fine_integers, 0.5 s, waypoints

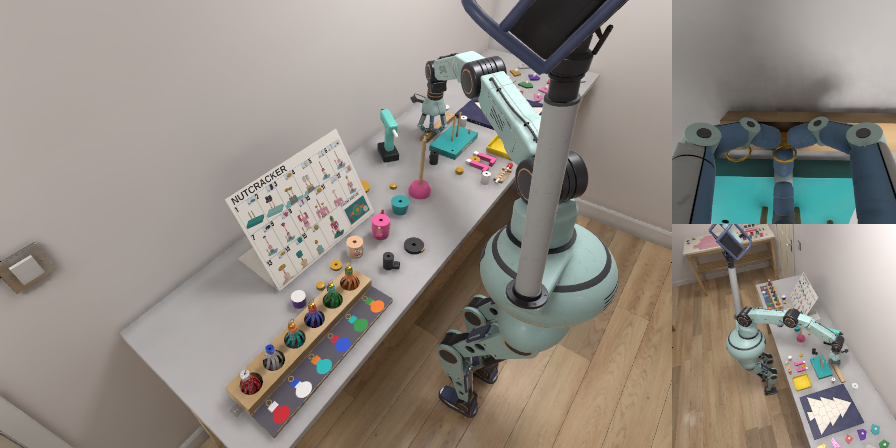R 520 -426 20, 0 0 -100, -48 -88 0, 7, tips 0 -12 132, 11 6 132, -10 5 132. Base. Camera -176 910 970, 49 -52 -70, -77 -64 -6
52028,-42619,2031,-30395,7834,34,746,0,-1164,13181,1056,574,13188,-1019,538,13211,0,0,0

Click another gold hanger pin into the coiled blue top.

51678,-40831,16204,-30395,7834,34,0,0,-390,12634,-46,13,12390,58,-56,12383,1,-4,0
